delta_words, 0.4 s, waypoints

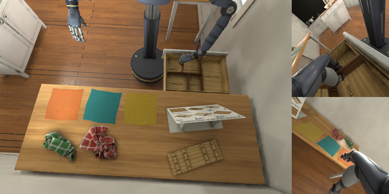R -395 705 664, 0 100 0, -4 0 -100, 96, tips 15 -12 123, 21 106 124, 4 106 125, -13 107 122, -28 104 102. L 363 1110 707, -1 100 1, 99 1 -14, 1, tips 15 -36 124, 20 -53 126, 4 -52 125, -13 -51 121, -27 -50 109. Base. Camera 1202, 1 95 30, 100 -1 0

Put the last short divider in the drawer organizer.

R right 0 tipaway 0t500500500 L down 6 close 1t500486495i500511496m500502499r500502499l500500500 B500500500
